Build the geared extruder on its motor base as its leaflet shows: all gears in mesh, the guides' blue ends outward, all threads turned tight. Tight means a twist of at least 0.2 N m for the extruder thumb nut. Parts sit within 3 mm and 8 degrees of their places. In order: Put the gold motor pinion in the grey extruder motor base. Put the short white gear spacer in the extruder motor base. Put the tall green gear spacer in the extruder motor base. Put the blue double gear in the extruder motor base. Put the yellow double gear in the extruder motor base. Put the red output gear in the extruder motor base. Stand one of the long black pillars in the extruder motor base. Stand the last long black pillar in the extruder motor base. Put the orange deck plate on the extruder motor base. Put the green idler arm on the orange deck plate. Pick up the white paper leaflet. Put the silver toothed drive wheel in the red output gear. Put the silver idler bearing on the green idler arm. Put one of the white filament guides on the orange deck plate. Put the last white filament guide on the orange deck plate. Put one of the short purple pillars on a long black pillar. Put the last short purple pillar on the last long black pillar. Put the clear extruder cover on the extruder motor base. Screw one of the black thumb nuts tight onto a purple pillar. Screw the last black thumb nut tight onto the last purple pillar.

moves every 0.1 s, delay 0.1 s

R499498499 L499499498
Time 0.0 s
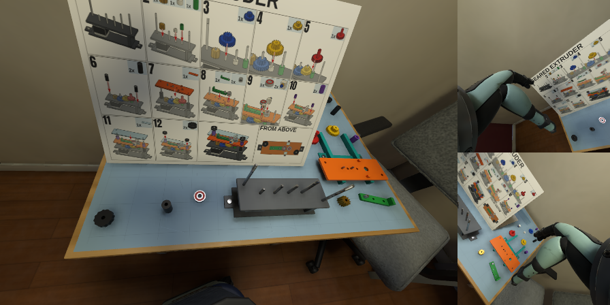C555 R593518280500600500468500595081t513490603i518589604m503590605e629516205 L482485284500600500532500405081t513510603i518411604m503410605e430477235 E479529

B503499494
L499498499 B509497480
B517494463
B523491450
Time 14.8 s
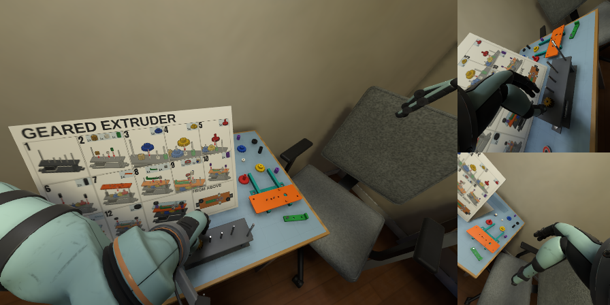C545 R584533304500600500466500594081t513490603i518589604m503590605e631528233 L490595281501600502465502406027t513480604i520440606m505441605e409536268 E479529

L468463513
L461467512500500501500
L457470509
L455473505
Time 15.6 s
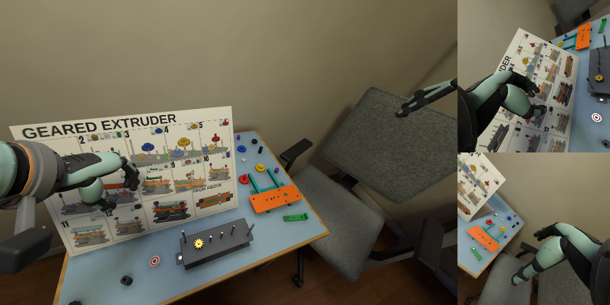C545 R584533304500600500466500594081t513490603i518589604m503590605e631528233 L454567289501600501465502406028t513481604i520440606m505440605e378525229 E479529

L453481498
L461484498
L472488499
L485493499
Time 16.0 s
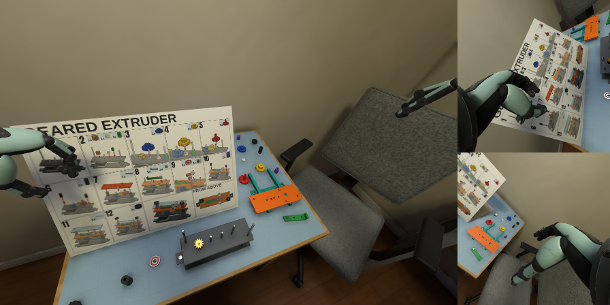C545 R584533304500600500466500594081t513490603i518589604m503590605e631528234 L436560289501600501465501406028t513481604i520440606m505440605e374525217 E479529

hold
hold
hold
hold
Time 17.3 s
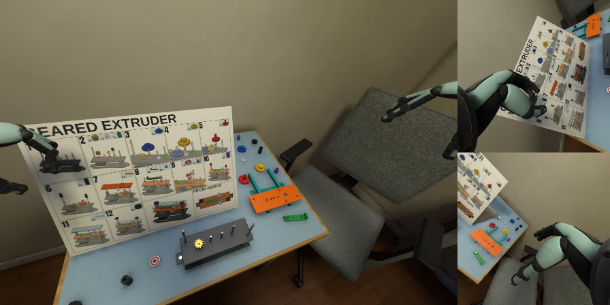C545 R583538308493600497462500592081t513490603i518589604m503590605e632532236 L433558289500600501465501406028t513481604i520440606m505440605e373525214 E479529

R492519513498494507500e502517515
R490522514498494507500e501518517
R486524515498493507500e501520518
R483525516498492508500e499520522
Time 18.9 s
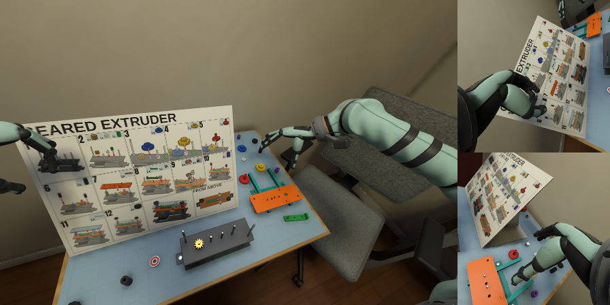C545 R542586334475595479420492559081t513490603i518589604m503590605e623555276 L433558288500600501465501406028t513481604i520440606m505440605e374525213 E479529

R484520507505494496500e488492519
R489519508505494495500e488491517
R493518508505495495500e490492514
R496515507506496495500e490490512
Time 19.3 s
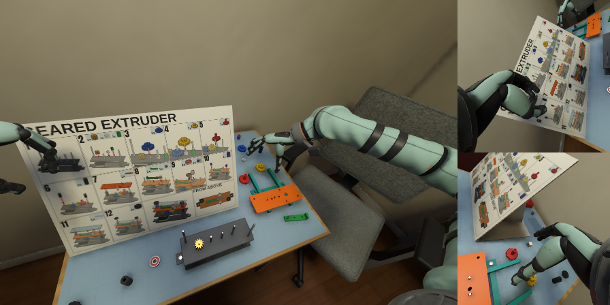C545 R535595338484597484414494550081t513490603i518589604m503590605e618551285 L433558289500600501465501406028t513481604i520440606m505440605e374525213 E479529

R499515507506497495500e491490510 Le500503503
R503511508506497495500e493489508
R505512507505497495500e494493507
R506508507504498496500e495491505
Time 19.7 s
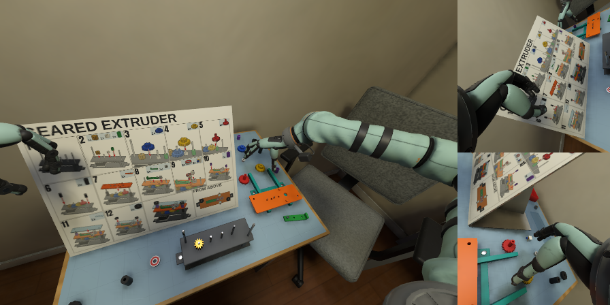C545 R536602343492599492411496545081t513490603i518589604m503590605e614546289 L433558289500600501465501406028t513481604i520440606m505440605e373525214 E479529

R507507505504499496500e495493505
R507505504504499496500e496494504
R506504504503499497500e497495504
R505503504503500498500e497497503
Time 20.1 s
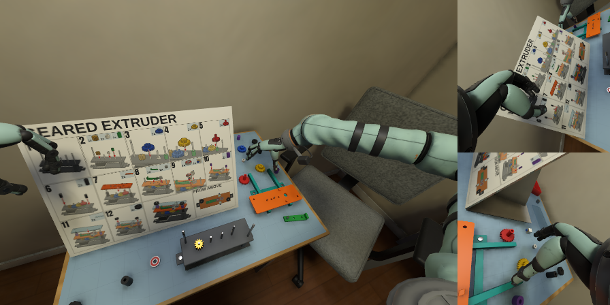C545 R539606346498600497410499543081t513490603i518589604m503590605e613542290 L433558289500600501465501406028t513481604i520440606m505440605e373525213 E479529

R504502502502500498500e499498502
R503499501
hold
hold
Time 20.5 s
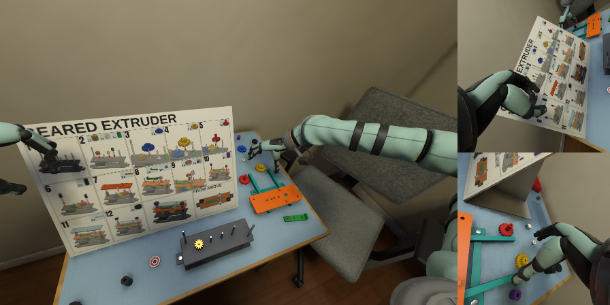C545 R541607347500600499410500543081t513490603i518589604m503590605e612540290 L433558289500600501465501406028t513481604i520440606m505440605e373525213 E479529

R500499499
hold
R500498499501500500500
hold
Ri501500500
Rm501500500
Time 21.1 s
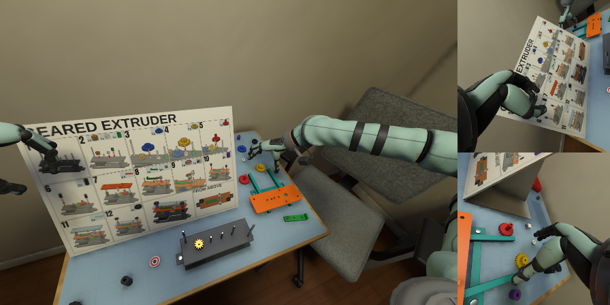C545 R541607347500600500410500543081t513490603i518589604m503590605e612540290 L433558289500600501465501406028t513481604i520440606m505440605e373525213 E479529

Ri502500500m502500500
hold
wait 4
R497499501500498500500t500505501i500492501m500494500
R495500503500497500500t500511501i500486501m500489500
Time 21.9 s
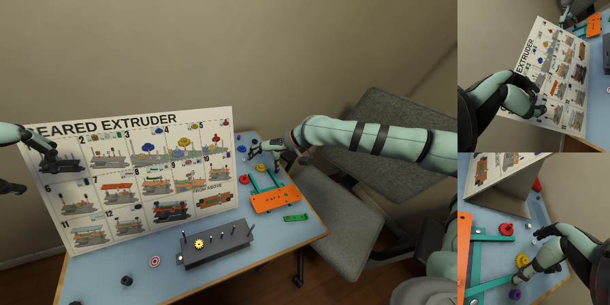C545 R540607347500600500409500542081t513490604i520587605m505589605e612540291 L433558289500600501465501406028t513481604i520440606m505440605e373525213 E479529

R494500504500497500500t500511501i500486501m500488500
R494500505500497500500t500513500i500489500m500488500
R494500505501497500500t500511500i500489500m500488500
R494499504501497500500t500512500i500489500m500488500
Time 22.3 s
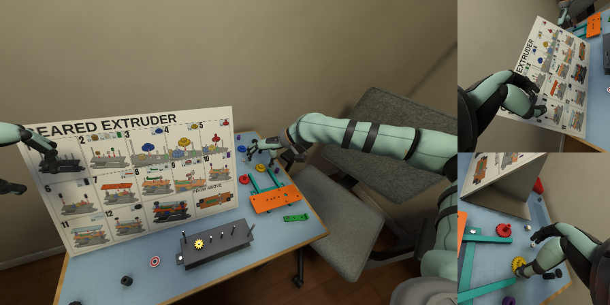C545 R538608349500600500407500538058t513503605i520573606m505576605e610542293 L433558289500600501465501406028t513481604i520440606m505440605e374525213 E479529

R493499505500496500500t500513500i500489500m500488500
R492500506500496500500t500511500i500495500m500489500
R491501507501495500500t500505500i500495500m500495500
R490501508501495500500t500503500m500496500
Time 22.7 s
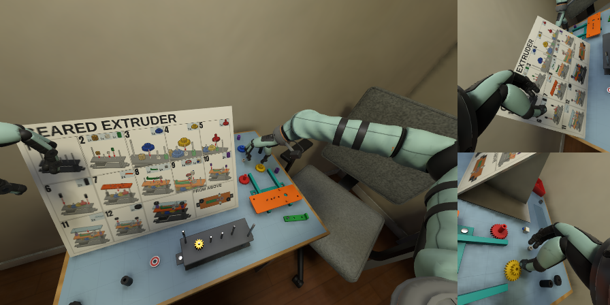C545 R534609353500600500405500531031t513517605i520562606m505561605e607546297 L433558289500600501465501406028t513481604i520440606m505440605e374525213 E479529

R490501508500495500500i500497499
R490501507500495500500t501511497i500493498m500494498
R491501507501496500500t500502500i500498500m500499500
R492501506501496500500i500501500
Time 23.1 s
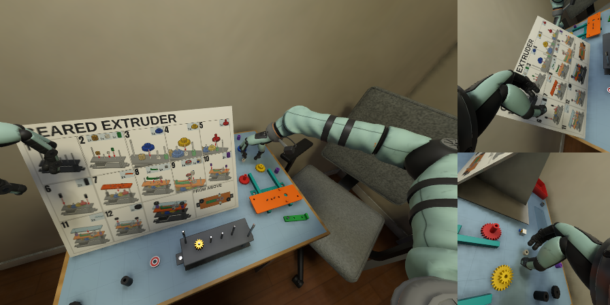C545 R530610356500600500403500524022t513522604i520556604m505557605e603549301 L433558288500600501465501406028t513481604i520440606m505440605e374525213 E479529

R494502504500497500500
R496504502500498500500i500502500
R497504502
R497504502500499500500
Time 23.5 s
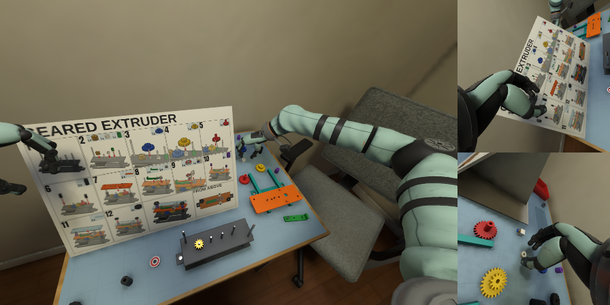C545 R528612359500600500402500520026t513520605i520559605m505559605e599552303 L433558288500600501465501406028t513481604i520440606m505440605e374525213 E479529

R497504502500498500500
R497504502501498500500
hold
hold
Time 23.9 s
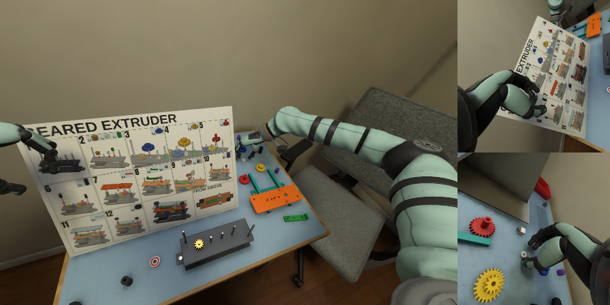C545 R526614360500600501402500518026t513520605i520559605m505559605e597554305 L433558288500600501465501406028t513481604i520440606m505440605e374525213 E479529

hold
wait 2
R500497499
hold
R500497498
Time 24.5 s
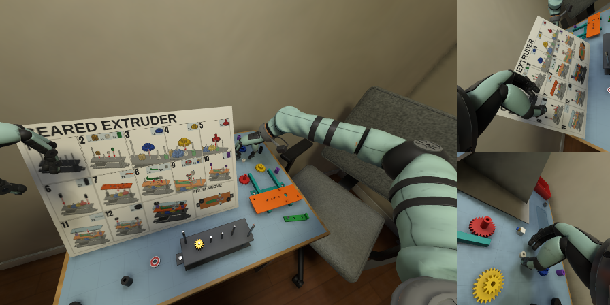C545 R526614360500600501402500518026t513520605i520559605m505559605e597554305 L433558288500600501465501406028t513481604i520440606m505440605e374525213 E479529

hold
hold
R500504499t500503500i500499500m500498500
R500509499499500499500t500506500i500496500m500495500
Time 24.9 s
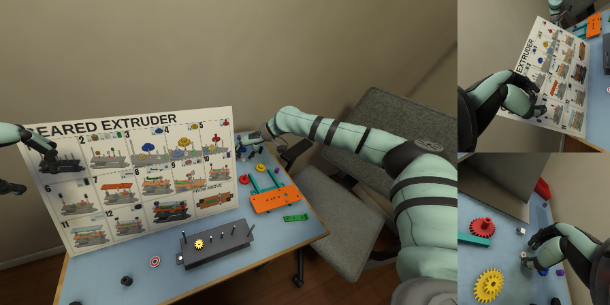C545 R526614360500600501402500518026t513520605i520559605m505559605e598553305 L433558288500600501465501406028t513481604i520440606m505440605e374525213 E479529

R501510500m500495500
R501508500500500500500t500505500i500496500m500495500e495504503
R500504499t500505500i500496500m500495500
Rt500505500i500496500m500495500
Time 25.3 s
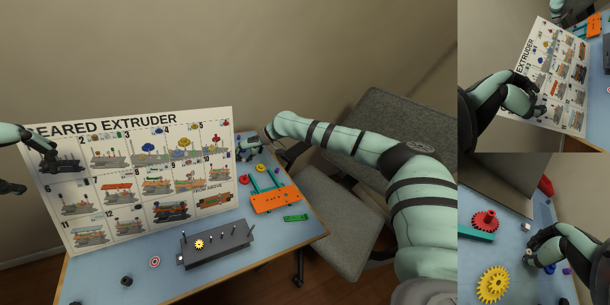C545 R527619360500600500402500518015t513526605i520555605m505553605e597555305 L433558288500600501465501406028t513481604i520440606m505440605e374525213 E479529

Rt500505500i500496500m500495500
Rt500505500i500496501m500495500
Ri500496501m500494500
Rt500501499i500495500m500500499
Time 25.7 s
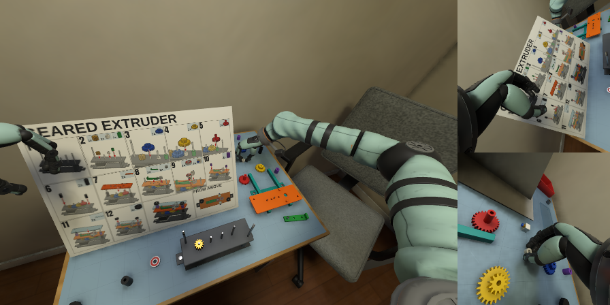C545 R526619360500600500402500518007t513529605i520550606m505548606e596555305 L433559289500600501465501406028t513481604i520440606m505440605e374525213 E479529

Rt500507498i500498499m500498499
Rt501512496i499497498m500496498
R501498497500499500500t501516495i499495497m500494497
R505491490500494500500t502514495
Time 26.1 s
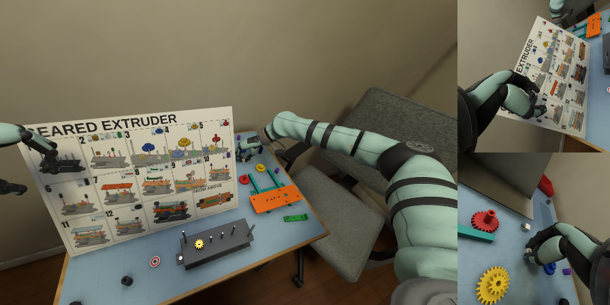C545 R527619360500600500402500518005t513531605i520550606m505548606e596555305 L433559289500600501465501406028t513481604i520440606m505440605e374525213 E479529

R509482482500487500500i498493498m499493497
R515478470500478500500i498493498
R518477459500471500500t501512496
R515476453500468500500i498491497
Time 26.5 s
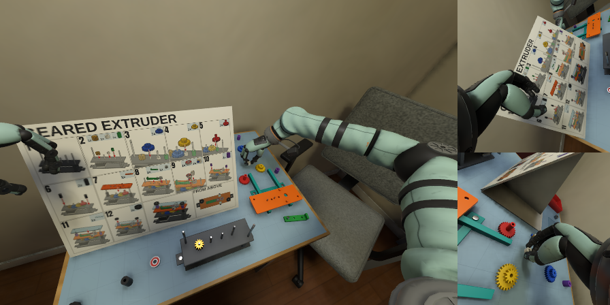C545 R531612350501600501400501492003t513532604i520551606m505545605e601552302 L433558288500600501465501406028t513481604i520440606m505440605e374525213 E479529

R509477451499467500500i498490496m500498499
R500478450499469500500e504488496
R493478451499471500500m501500500e499489500
R486480451499473499500
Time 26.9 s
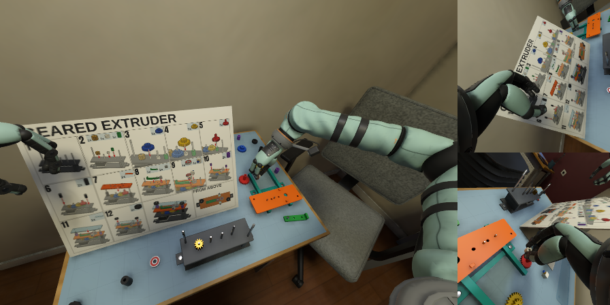C545 R533601326500600502418501443002t513532604i520551606m505543604e607545297 L433558289500600501465501406028t513481604i520440606m505440605e373525213 E479529

R479482452499475499500
R473484454499478500500
R469485457498480500500
R468486458499481500500
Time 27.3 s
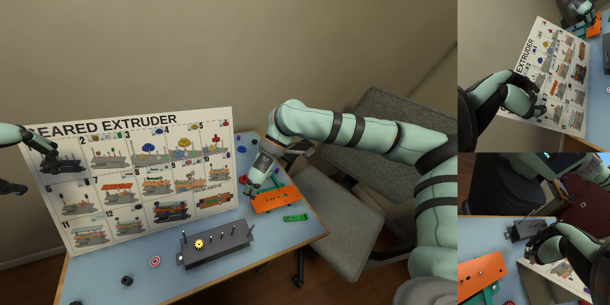C545 R523595309500600501439501421002t513533604i520552606m505543604e603545300 L433559289500600501465501406028t513481604i520440606m505440605e373525214 E479529

R468486457499481500500
R469489458499481500500
R471494461499483501500e460505520
R481507473499489501500
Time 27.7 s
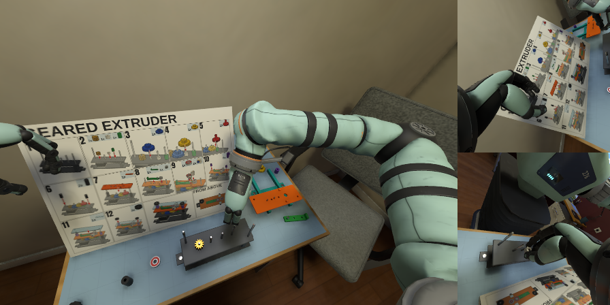C545 R508591289501600501467501405002t513533604i520552606m505543604e585547312 L433559289500600501465501406028t513481604i520440606m505440605e374525213 E479529

R491517487500495500500
R498512495
R501503498500500501500m500501500
hold
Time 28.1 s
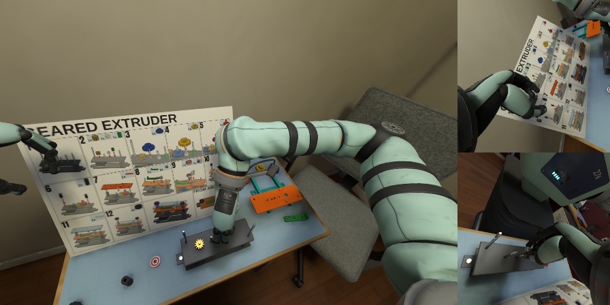C545 R505596285501600501472501404002t513533604i520552606m505543604e581551313 L433558288500600501465501406028t513481604i520440606m505440605e374525213 E479529

hold
R500499500
R500499502499500500500
R500499503498500500500
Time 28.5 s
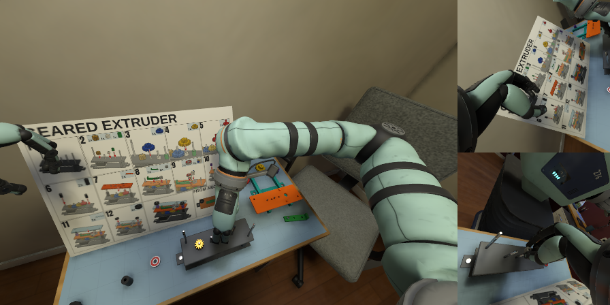C545 R505596286500600500472500404002t513533604i520552606m505544604e581551313 L433558289500600501465501406028t513481604i520440606m505440605e374525213 E479529

R500501501
R500503499
R500504499
R501504499
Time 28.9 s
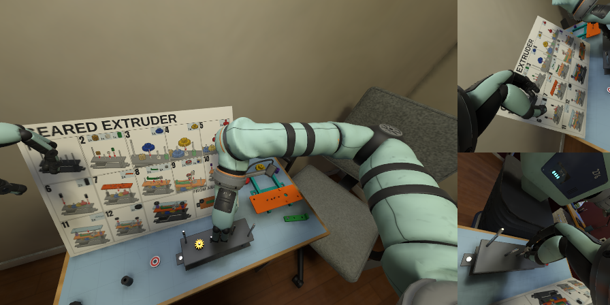C545 R505597286500600499472499404002t513533604i520552606m505544604e581552313 L433558289500600501465501406028t513481604i520440606m505440605e374525213 E479529

R501504499
R501504499
R500505499
R500505499i498488496m500501501
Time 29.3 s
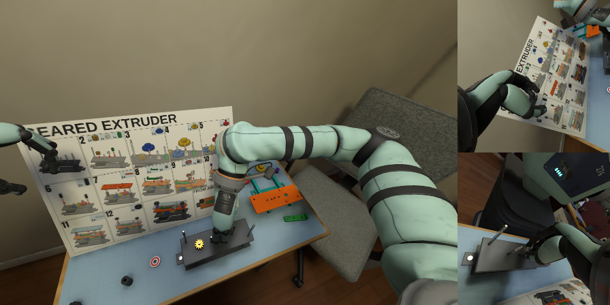C545 R505600286500600499472499404002t513533604i520551606m505544604e581553313 L433558288500600501465501406028t513481604i520440606m505440605e374525213 E479529

R501504498
R500504498
R500504499
R500504499
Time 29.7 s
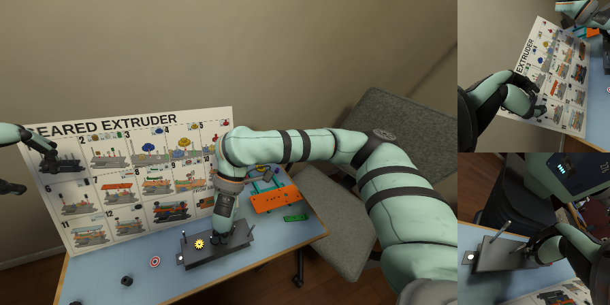C545 R505602286500600499472499404002t512532604i521550605m505545605e581555313 L433558288500600501465501406028t513481604i520440606m505440605e374525213 E479529

R500505499
R500505499
R500504499
R500504499t503511496i497490496
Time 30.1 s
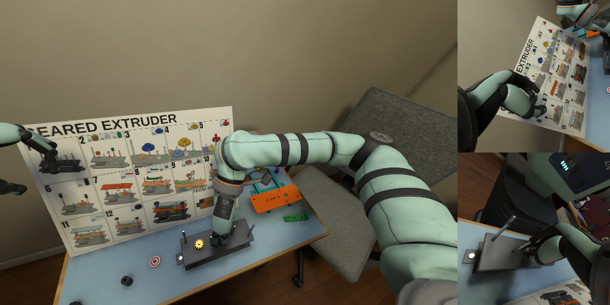C545 R505605286500600499472499404002t512532604i521550605m505545605e581557313 L433558288500600501465501406028t513481604i520440606m505440605e374525213 E479529

R500503499
hold
Rt503510497i498492497
Rt503508498i498493498
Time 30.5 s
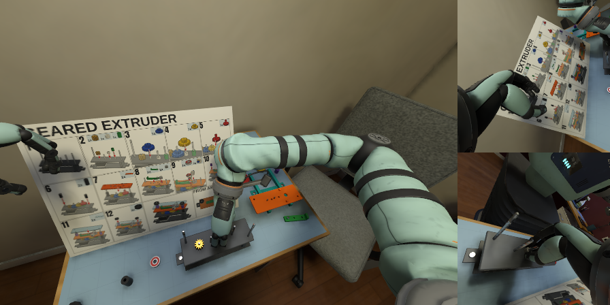C545 R505606286500600499472499404003t513532604i521551605m505545605e581558313 L433558288500600501465501406028t513481604i520440606m505440605e374525213 E479529

Rt502507498 Lm501501500
Rt501504499i499496499
Rt499500500i500499500 L500500499
Rt499499500i500501500m500501500
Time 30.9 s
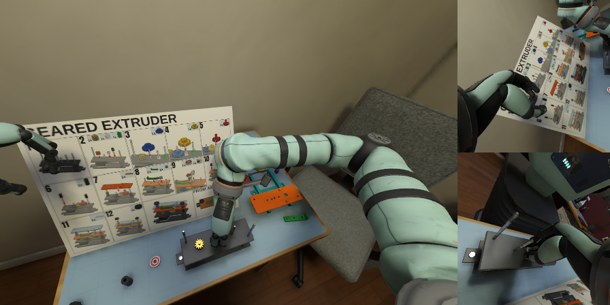C545 R505606286500600499472499404004t513532605i521551606m505545605e581558313 L433559289500600501465501406028t513481604i520440606m506441605e374525213 E479529

Rt500499499m500503500 L501498499
Rt500498499i500502499m500503500
Rt500497499i500503499m500504500
R501490499t500492500i500507499m500508500 L492498499500501501500
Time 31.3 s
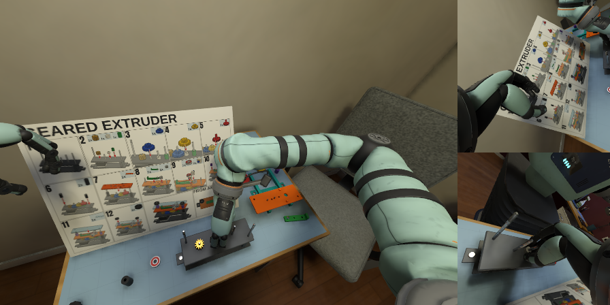C545 R505606286500600499472499404009t513529604i521554605m505548605e581558313 L433559289500600501465501406028t513481604i520440606m506441605e374525213 E479529

R501476500500501500500t500494500i499505500 L479500499500504501500
R505467507500506500500i499501500m500506500 L466501499500508500500
R510464517500514500500i499498500 L456503499500510500500
R516470529500523500500 L451505501500512500500
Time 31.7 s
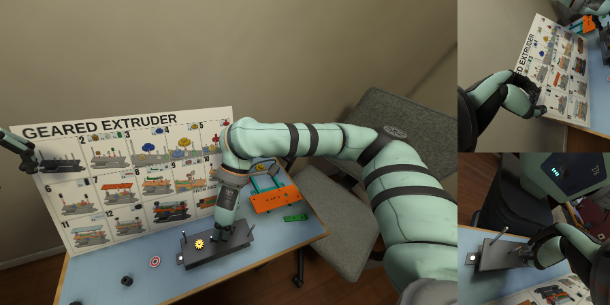C545 R507595289500600499465499406020t513524604i520558605m505555605e583552312 L421559289500600500457500410028t513481604i520440606m506441605e373527207 E479529

R521480539500531500500 L451507504500514501500
R524488544500535500500 L454510509500515501500
R525493546500536499500 L457513514500516501500
R525496546500537499500 L464517518500517501500
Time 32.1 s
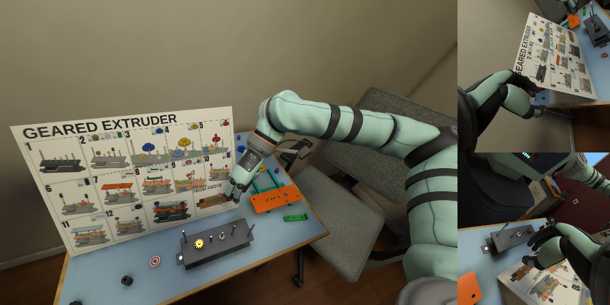C545 R517587309500600499421499439020t513523604i520556605m505555605e602542301 L397565293501600500436501423028t513481604i520440606m506441605e371531205 E479529

R525499546501537500500e521486479 L472520523500517501500
R526502546501536500500 L481523528500517501500
R525504545501536499500 L490527532501516501500
R525508545501536499500 L500530536501512502500
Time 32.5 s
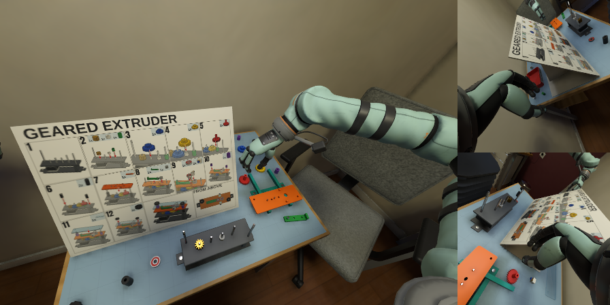C545 R527588328500600499401500484020t513523604i520556605m505555605e609538294 L388574303501600500420501440028t513481604i520440606m506441605e371538217 E479529

R524510544501536500500 L509531537500507502500e514518545
R521510538501531500500 L519529535500502501500e515515539
R516508529501524499500 L527527533501497501500
R510505516501515499500 L530526530501494501500
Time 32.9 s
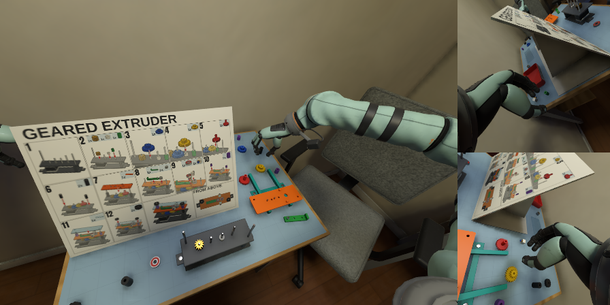C545 R537593346500600499406500534020t513523604i520556605m505555605e612537290 L393588319501600500416501446028t513481604i520440606m506441605e376546235 E479529

R503501505 L532526528501493501500
L528528524501493501500
L522532518501494501500
L515531511
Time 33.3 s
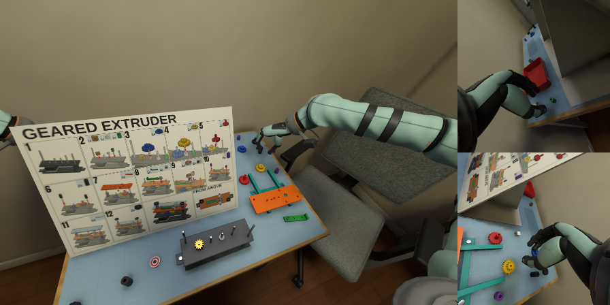C545 R539594349500600500409500542020t513523604i520556605m505555605e612537290 L405604332500600500422500437028t513481604i520440606m506441605e383555246 E479529

L508526505
L504516501501499500500
L502505499
hold
